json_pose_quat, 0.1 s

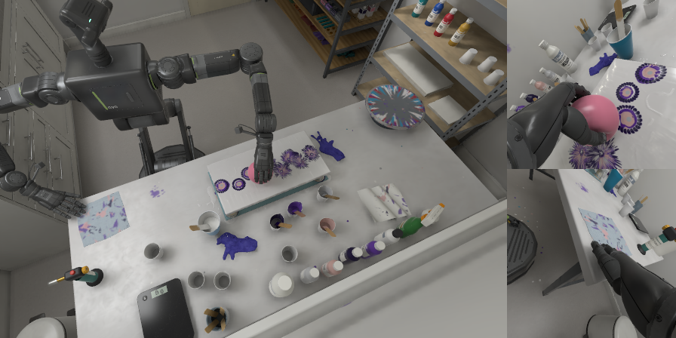R 337 -366 -14, 3 2 -100, 51 86 3, 29, tips 56 104 74, 26 143 97, 4 153 102, -17 145 98, -40 123 85. L 416 509 142, 0 0 -100, -97 25 0, 72, tips 16 -1 124, 21 -88 126, 4 -89 125, -12 -86 122, -28 -85 109. Base. Camera 890 395 1097, -46 9 -89, 19 98 0
{"right": {"position": [0.337, -0.366, -0.014], "rotation": [0.013, 0.265, 0.964, 0.014], "gripper": 0.029, "thumb": [0.056, 0.104, 0.074], "index": [0.026, 0.143, 0.097], "middle": [0.004, 0.153, 0.102], "ring": [-0.017, 0.145, 0.098], "little": [-0.040, 0.123, 0.085]}, "left": {"position": [0.416, 0.509, 0.142], "rotation": [0.001, -0.612, 0.791, -0.003], "gripper": 0.072, "thumb": [0.016, -0.001, 0.124], "index": [0.021, -0.088, 0.126], "middle": [0.004, -0.089, 0.125], "ring": [-0.012, -0.086, 0.122], "little": [-0.028, -0.085, 0.109]}, "base": [0.000, 0.000, 0.000]}

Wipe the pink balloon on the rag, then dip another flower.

{"right": {"position": [0.333, -0.368, -0.018], "rotation": [0.004, 0.263, 0.965, -0.001], "gripper": 0.014, "middle": [0.005, 0.142, 0.112]}, "left": {"position": [0.417, 0.508, 0.126], "gripper": 0.058, "thumb": [0.016, -0.008, 0.125], "index": [0.021, -0.085, 0.126], "middle": [0.004, -0.088, 0.125], "ring": [-0.013, -0.084, 0.122]}}
